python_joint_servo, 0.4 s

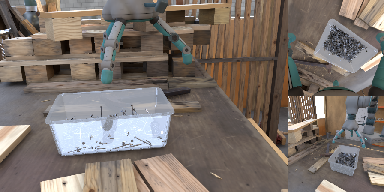R joints -42 30 9 69 0 72 -11, 544 384 173, -1 0 -100, 60 80 -1, 184, tips 0 -128 162, 112 64 164, -112 64 164. Camera 56 832 328, 68 -66 -32, -71 -71 -3
arm.servo_j([-0.737, 0.530, 0.160, 1.209, 0.003, 1.253, -0.196])
arm.gripper.move(0.184)
arm.move_thumb(0.000, -0.128, 0.162)
arm.move_index(0.112, 0.064, 0.164)
arm.move_middle(-0.112, 0.064, 0.164)

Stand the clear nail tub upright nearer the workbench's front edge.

arm.servo_j([-0.733, 0.557, 0.172, 1.199, 0.002, 1.214, -0.181])
arm.move_thumb(0.000, -0.128, 0.163)
arm.move_index(0.112, 0.064, 0.163)
arm.move_middle(-0.112, 0.064, 0.163)
